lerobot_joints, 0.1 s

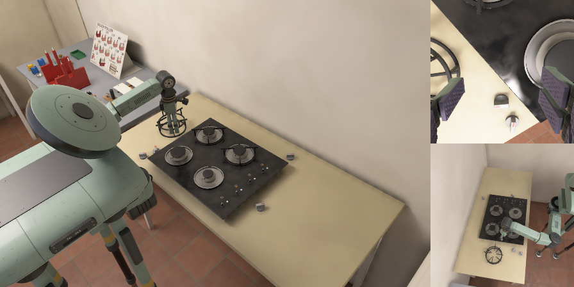R joints -87 105 76 95 73 103 27, 626 301 978, -1 0 -100, -63 -78 1, 84. Torso joints 616. Base. Camera -51 -806 1972, 48 58 -66, 72 -69 -8
{"j1.pos": -86.7, "j2.pos": 105.2, "j3.pos": 75.7, "j4.pos": 95.1, "j5.pos": 72.8, "j6.pos": 102.9, "j7.pos": 26.9, "grip.pos": 70, "t1.pos": 615.7, "forward.pos": 0.0, "left.pos": 0.0, "turn_left.pos": 0.0}

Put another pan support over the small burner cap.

{"j1.pos": -83.6, "j2.pos": 106.2, "j3.pos": 78.9, "j4.pos": 86.5, "j5.pos": 74.7, "j6.pos": 101.9, "j7.pos": 49.3, "grip.pos": 70, "t1.pos": 615.1, "forward.pos": 0.2, "left.pos": 0.1, "turn_left.pos": 0.0}
